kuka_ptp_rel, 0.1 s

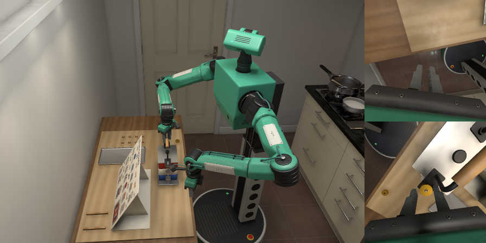R joints 59 31 -77 118 -116 98 132, 448 -76 194, 0 0 -100, 77 64 0, 35. L joints 104 78 -121 123 83 -74 12, 439 397 241, 0 0 -100, -55 -83 0, 14. Torso joints 829. Base. Camera 760 1292 1308, -23 -79 -57, -96 27 2

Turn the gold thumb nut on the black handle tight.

R: PTP_REL {A1 1.21, A2 0.44, A3 -1.27, A4 0.15, A5 0.81, A6 -1.09, A7 -11.57}
